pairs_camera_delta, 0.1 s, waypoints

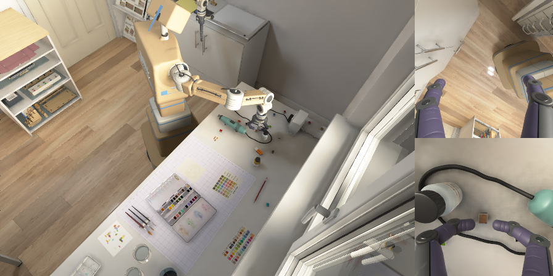R 310 -52 1703, -3 54 84, -97 -21 11, 25, tips 0 -21 130, 0 21 131. L -44 -761 1950, -2 55 84, 5 84 -55, 126, tips 0 75 146, 0 -74 147. Base. Camera 1406, 2 -55 -84

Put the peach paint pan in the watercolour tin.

R: position x=+0 y=+11 z=+15 rotation rx=-0.1 ry=+0.3 rz=+0.0 grip=-1 thumb thumb_x=+0 thumb_y=+0 thumb_z=+0 index index_x=+0 index_y=-1 index_z=+0 | L: position x=+1 y=+0 z=+1 rotation rx=-0.1 ry=+0.0 rz=+0.0 | base forward=+0 left=+0 turn_left=+0.0
